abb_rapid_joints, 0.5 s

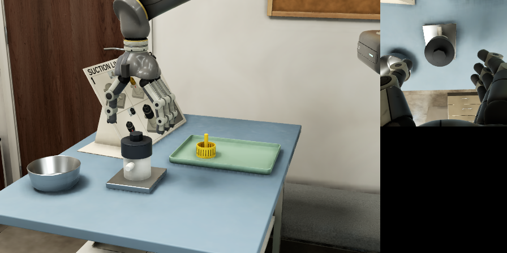R joints -38 72 -54 68 35 79 158, 737 129 1028, 0 0 -100, -96 30 0, 132, tips 0 -78 176, 30 77 178, 0 77 178, -30 77 178. Torso joints 957. Base. Camera 495 1315 1394, 9 -95 -31, -100 -9 1
MoveAbsJ [-37.9,71.7,-53.9,68.0,34.6,78.5,158.0], vmax, fine, tool0;
g_MoveTo 131.7;
Set_thumb [0.0,-78.4,175.9];
Set_index [30.3,76.6,177.7];
Set_middle [0.0,76.6,177.7];
Set_ring [-30.3,76.6,177.7];
Set_torso [956.9];
Set_base [0.0,0.0,0.0];

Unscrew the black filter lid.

MoveAbsJ [-36.3,73.9,-53.1,66.1,35.8,77.4,158.1], vmax, fine, tool0;
g_MoveTo 102.7;
Set_thumb [0.0,-65.4,175.9];
Set_index [30.3,59.0,177.7];
Set_middle [0.0,59.0,177.7];
Set_ring [-30.3,59.0,177.7];
Set_base [0.2,0.0,0.0];
